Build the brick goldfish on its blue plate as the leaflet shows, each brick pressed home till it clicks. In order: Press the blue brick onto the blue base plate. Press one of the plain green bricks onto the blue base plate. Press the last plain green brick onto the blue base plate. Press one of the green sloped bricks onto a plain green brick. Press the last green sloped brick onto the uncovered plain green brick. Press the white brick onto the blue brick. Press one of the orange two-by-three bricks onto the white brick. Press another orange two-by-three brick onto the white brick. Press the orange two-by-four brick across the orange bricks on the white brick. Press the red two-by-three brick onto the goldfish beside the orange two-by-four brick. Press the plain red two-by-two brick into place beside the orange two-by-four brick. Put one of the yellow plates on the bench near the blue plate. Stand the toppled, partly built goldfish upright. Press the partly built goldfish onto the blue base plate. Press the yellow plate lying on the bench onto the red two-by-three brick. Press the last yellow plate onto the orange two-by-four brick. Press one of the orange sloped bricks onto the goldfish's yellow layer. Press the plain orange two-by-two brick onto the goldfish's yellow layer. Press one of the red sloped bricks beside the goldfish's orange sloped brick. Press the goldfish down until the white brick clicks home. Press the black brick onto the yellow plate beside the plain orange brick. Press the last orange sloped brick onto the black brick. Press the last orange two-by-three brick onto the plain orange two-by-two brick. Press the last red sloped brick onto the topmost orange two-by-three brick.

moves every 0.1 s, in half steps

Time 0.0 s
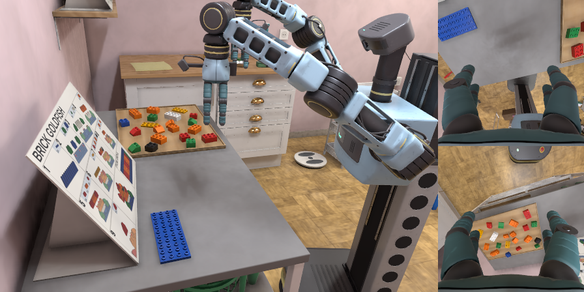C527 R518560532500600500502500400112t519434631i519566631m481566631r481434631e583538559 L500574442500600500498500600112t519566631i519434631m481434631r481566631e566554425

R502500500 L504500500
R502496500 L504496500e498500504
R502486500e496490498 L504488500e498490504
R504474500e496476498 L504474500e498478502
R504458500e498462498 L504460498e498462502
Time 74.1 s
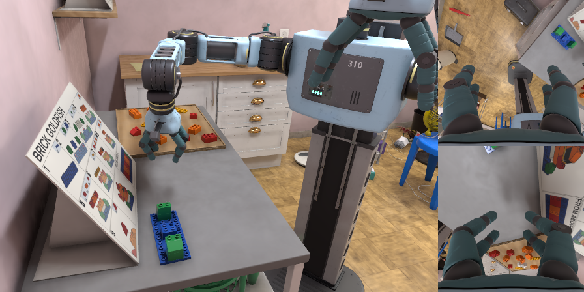C527 R468601436500598521401498510043t519470631i519530631m481529631r481471631e474545497 L549529349501600500420500560112t519566631i519434631m481434631r481566631e603509391

R492490672494578500500
R493496672494578500500
R493500670494578500500
R493502670494578502500
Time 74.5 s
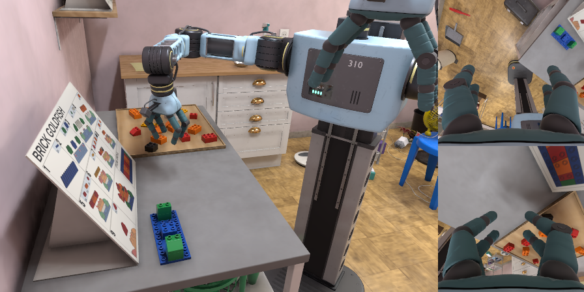C527 R467600462507599515413499549043t519470631i519530631m481529631r481471631e476546526 L549529349501600500420500560112t519566631i519434631m481434631r481566631e603509391

R491504668496576502500r500499500
R491506668496576504500
R491508666496576504500
R491512666498576506500
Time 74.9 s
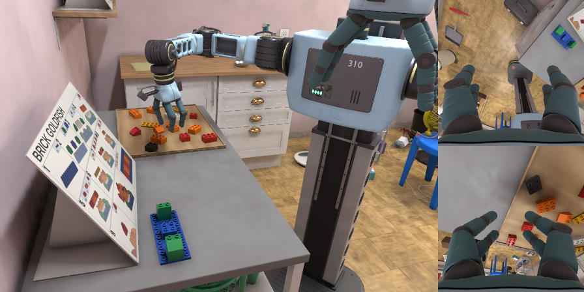C527 R465601487510599508439500579043t519470631i519530631m481529631r481470631e489549550 L549529349501600500420500560112t519566631i519434631m481434631r481566631e603509391

R489514664498576506500e617516608
R489514664498576506500e621522592
R487516662498576508500
R487518662500576508500
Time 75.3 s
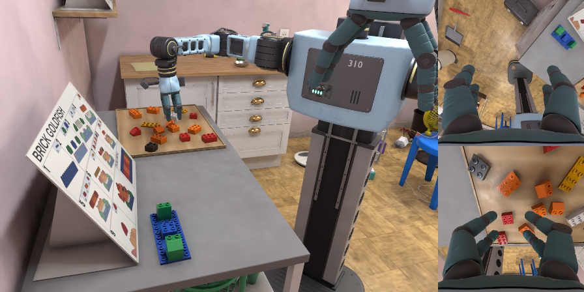C527 R462603511508600502474500597043t519470631i519530631m481529631r481470631e507552566 L550529349501600500420500560112t519566631i519434631m481434631r481566631e603509391

R485522662502576508500
R483524662502576508500e597510537
R483526662502576508500e583510527
R481528659504576510500e569512518
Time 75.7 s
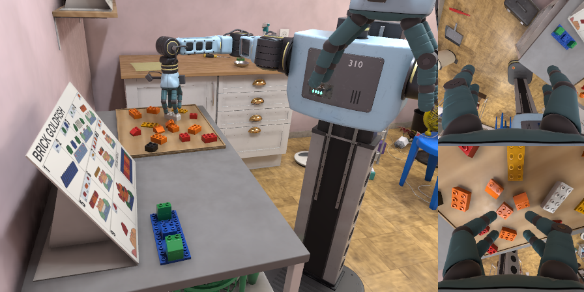C527 R459607536505600499514500599043t519470631i519530631m481529631r481470631e522553573 L550529349501600500420500560112t519566631i519434631m481434631r481566631e603509391

R483530650504570508500
R484530634504562508500
R489530606504548506500
R492528578504536504500
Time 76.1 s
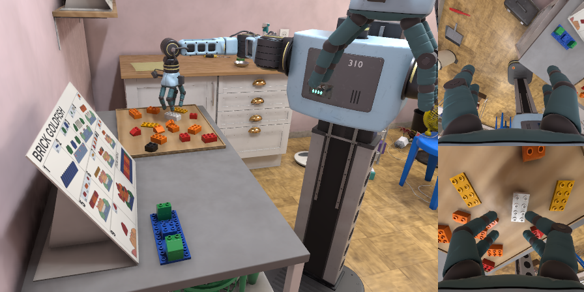C527 R456612555501600499544501590043t519470631i519530631m481529631r481470631e530554574 L550529349501600500420500560112t519566631i519434631m481434631r481566631e603509391

R497520546
hold
R502504510502504502500
hold
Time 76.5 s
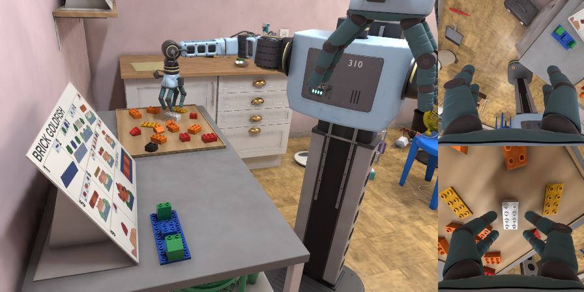C527 R456614559500600500550500586043t519470631i519530631m481529631r481470631e531554574 L550529349501600500420500560112t519566631i519434631m481434631r481566631e603509391

hold
hold
R500514500t500501500i500499500r500501500
R500530500t500505499i500494499m500494499r500506499e496514498
R500542500t500501500i500499500m500500501r500500501
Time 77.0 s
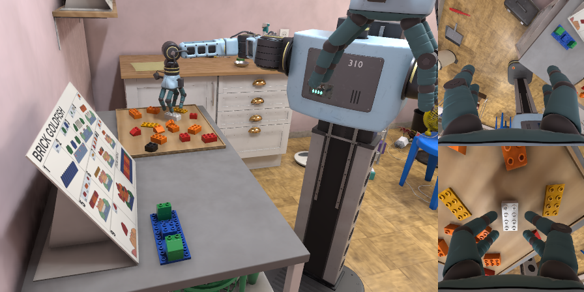C527 R455616559500600500550500586040t519472631i519529631m481529631r481471631e530555574 L550529349501600500420500560112t519566631i519434631m481434631r481566631e603509391

R502544500t500505499i500493499m500493499r500507499
R502534500t500499501i500501501m500501501r500499501
R502524500
hold
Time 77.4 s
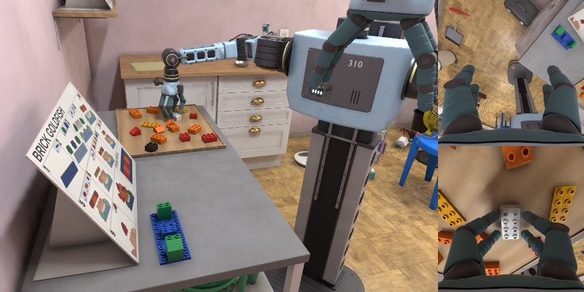C527 R455622559500600500550500586037t519473631i519526631m481526631r481473631e530557574 L549529349501600500420500560112t519566631i519434631m481434631r481566631e603509391

Rt500499500
Ri500501500m500501500
hold
hold
Rt500512500i500488500m500488500r500512500
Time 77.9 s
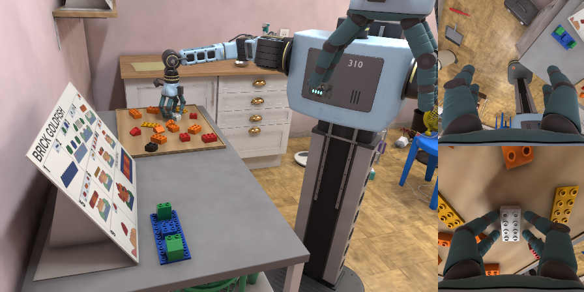C527 R455623559500600500550500586039t519473631i519528631m481528631r481472631e530557574 L550529349501600500420500560112t519566631i519434631m481434631r481566631e603509391

Rt500506499i500491498m500491498r500509498
Rt500504500i500496500m500496500r500504500
Rt500505498i500493498m500493498r500507498
Rt500514495i500481493m500481493r500520493
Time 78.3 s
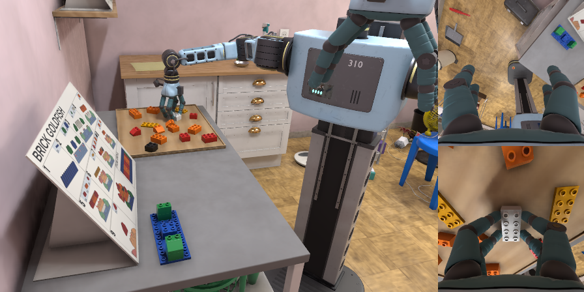C527 R455623559500600500550500586028t519479631i519522631m481522631r481478631e530557574 L550529349501600500420500560112t519566631i519434631m481434631r481566631e603509391

Rt500521491i500469486m500470486r500531486
Rt500522491i500467484m500467484r500532484
hold
Rr500531485
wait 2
R504472496
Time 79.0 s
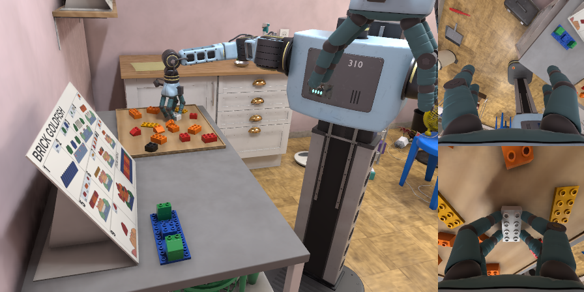C527 R455623559500600500550500586025t519480630i519522631m481521631r481480631e530557574 L550529349501600500420500560112t519566631i519434631m481434631r481566631e603509391

R504444488500502500500e504490502
R509414454500506500500e500484502
R515400414500510500500e490488500
R518404373500514500500
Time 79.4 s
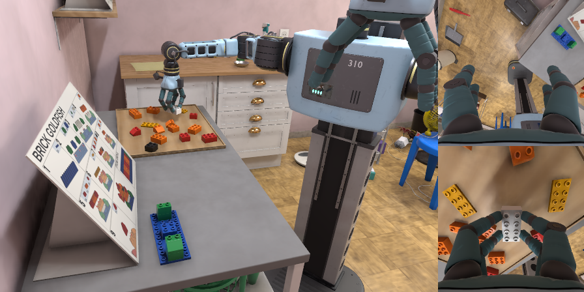C527 R456613554500600500552500585025t519480630i519522631m481521631r481480631e530555574 L550529349501600500420500560112t519566631i519434631m481434631r481566631e603509391

R523420345500518500500
R526440325500520498500e432494484
R528456317500522498500
R528468311498524498500
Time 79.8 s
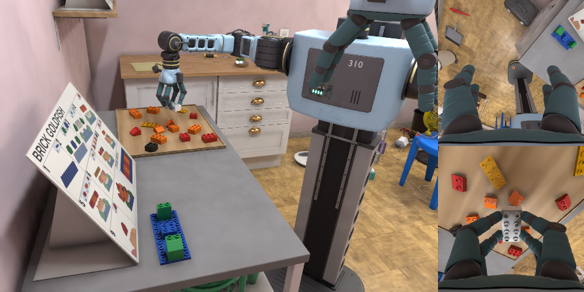C527 R459602529499600501561500580025t519480630i519522631m481521631r481480631e522553572 L550529349501600500420501560112t519566631i519434631m481434631r481566631e603509391

R528476309498524500500
R530484307498524500500e374488434
R530490307498522500500e369488416
R530496305498522500500
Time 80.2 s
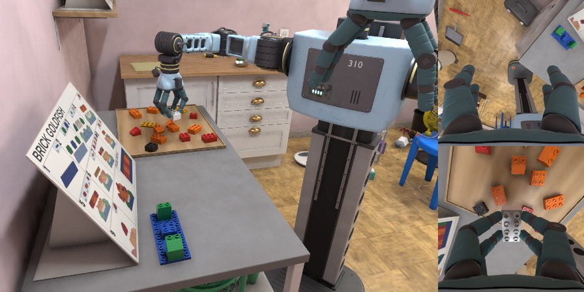C527 R463599500499600501570499571025t519480630i519522631m481521631r481480631e503551564 L550529349501600500420500560112t519566631i519434631m481434631r481566631e603509391

R530498307498524500500
R530502305498524500500
R530506305498524500500
R530508305498524500500t499520492i500467484
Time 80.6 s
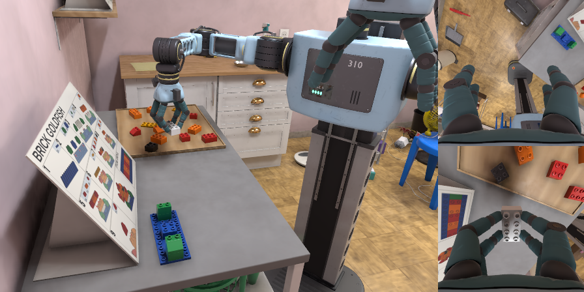C527 R466599470500600502578499562025t519480630i519522631m481521631r481480631e484548544 L549529349501600500420501560112t519566631i519434631m481434631r481566631e603509391

R530512305496524500500
R532514307496524500500e448486320
R532516307496522500500e466488315
R530518307498522502500e486490311
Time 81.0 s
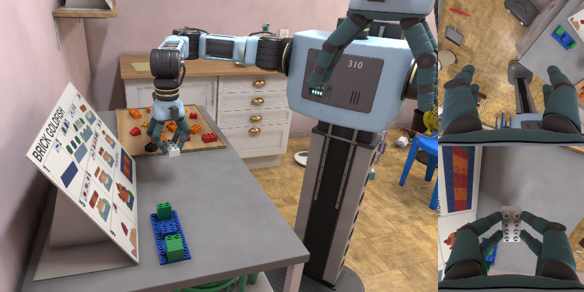C527 R470601441501600501585499552025t518480630i519522631m481521631r481480631e474546517 L549529349501600500420501560112t519566631i519434631m481434631r481566631e603509391

R530520307498522502500
R530524307498524502500
R530528311496524502500
R528532325496522502500
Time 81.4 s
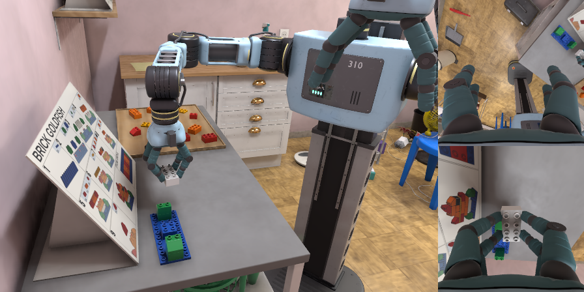C527 R473605412501600502591498541025t518480630i519522631m481521631r481480631e476546487 L549529349501600500420501560112t519566631i519434631m481434631r481566631e603509391

R525532345496520504500
R522532381496514504500
R517528414496510504500
R512520450
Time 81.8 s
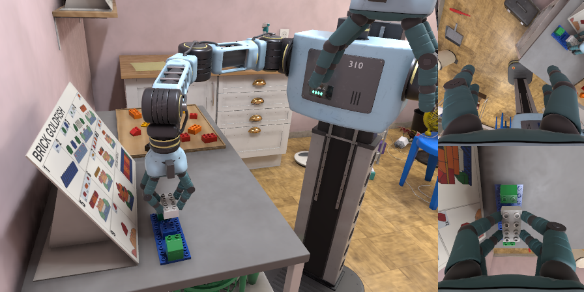C527 R477610391501600502594499533025t518480630i519522631m481521631r481480631e487549466 L550529349501600500420500560112t519566631i519434631m481434631r481566631e603509391

hold
R502504492498502502500
hold
hold
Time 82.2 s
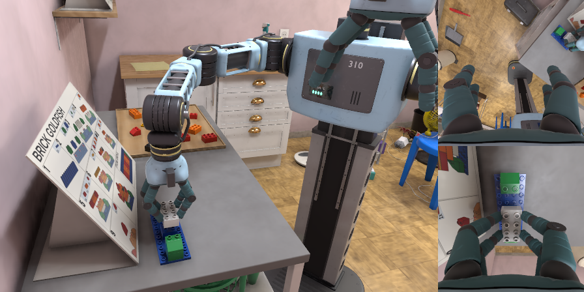C527 R477612388500600501595500532025t518480630i519522631m481521631r481480631e489550463 L550529349501600500420500560112t519566631i519434631m481434631r481566631e603509391

hold
R500514502498498498500
R498528504498498496500
R498536504498498496500
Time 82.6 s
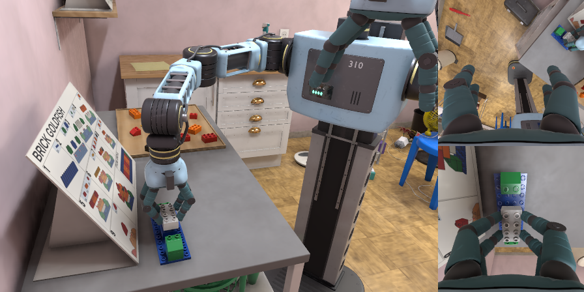C527 R477614387501600500595499532025t518480630i519522631m481521631r481480631e489551463 L550529349501600500420500560112t519566631i519434631m481434631r481566631e603509391

R500532504
R500524504
R502516502t501519493
R502510502
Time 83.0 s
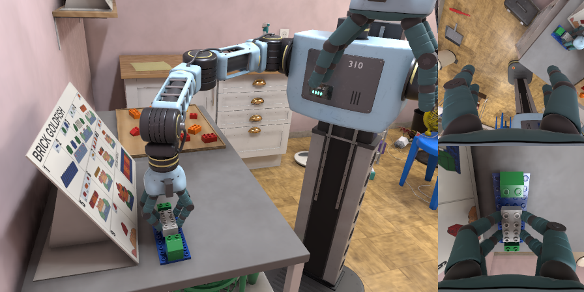C527 R476618388502600500594498533025t519480630i519522631m481521631r481480631e489553463 L550529349501600500420500560112t519566631i519434631m481434631r481566631e603509391

R502508502
R502514502
R502520502
R502524502
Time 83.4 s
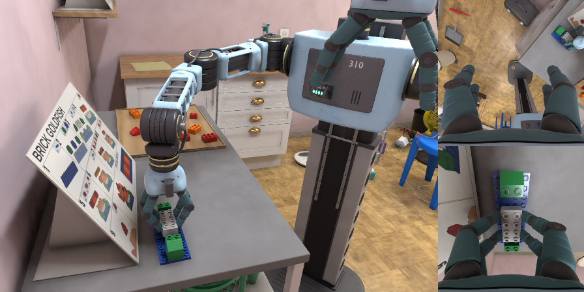C527 R476618388502600499594498533025t519480630i519521631m481521631r481480631e489553463 L550529349500600500420500560112t519566631i519434631m481434631r481566631e603509391

R500528502
Rt499521492i500468485
hold
R500520502
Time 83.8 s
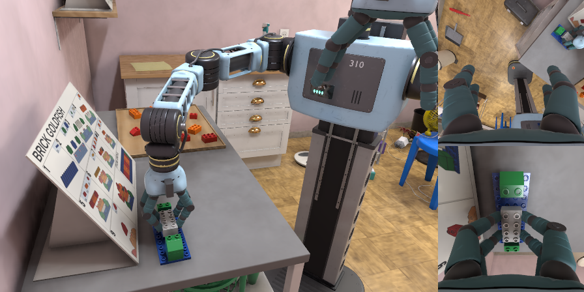C527 R476618388502600499594499533025t519480630i519521631m481521631r481480631e490554462 L550529350500600500420500560112t519566631i519434631m481434631r481566631e603510391

R502514502
R502510502
R502508502
hold
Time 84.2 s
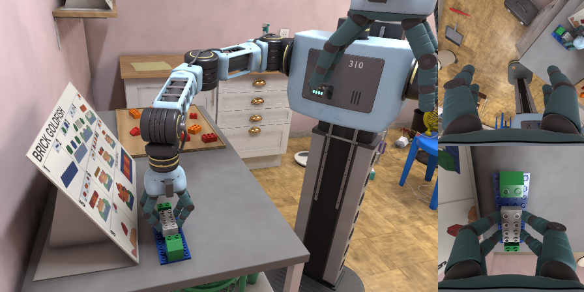C527 R476618388502600500594498533025t519480630i519521631m481521631r481480631e490554463 L550529349501600500420500560112t519566631i519434631m481434631r481566631e603510391

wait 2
R502504502
R502500502
R502496502
R504494502500498502500
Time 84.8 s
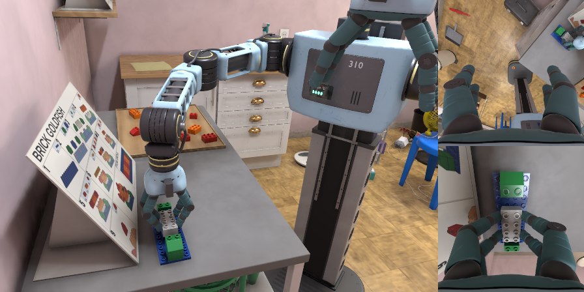C527 R476618388502600500594498533025t519480630i519521631m481521631r481480631e489553463 L550529349501600500420500560112t519566631i519434631m481434631r481566631e603509391

hold
R504498504
R504502504
R502506504
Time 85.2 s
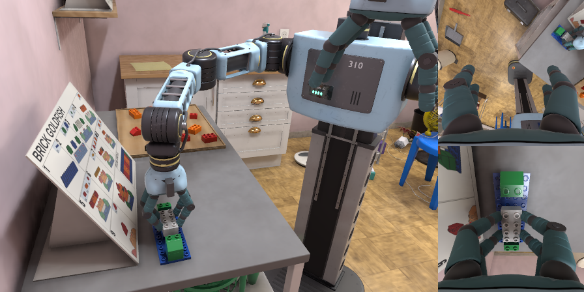C527 R477618388501600500594499534025t519480630i519521631m481521631r481480631e489553463 L550529349501600500420500560112t519566631i519434631m481434631r481566631e603509391

R502508502
R502508502
R502512502
R502518502
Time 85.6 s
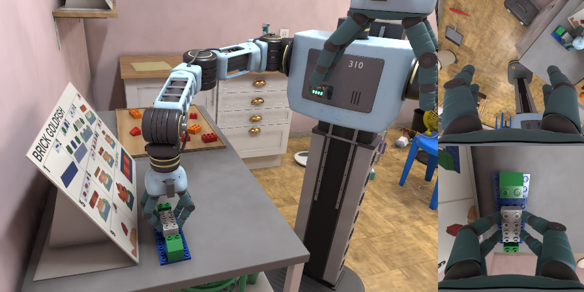C527 R477618388501600499594499534025t519480630i519521631m481521631r481480631e489553463 L550529349500600500420500560112t519566631i519434631m481434631r481566631e603509391

R500522500
R500524500
hold
hold
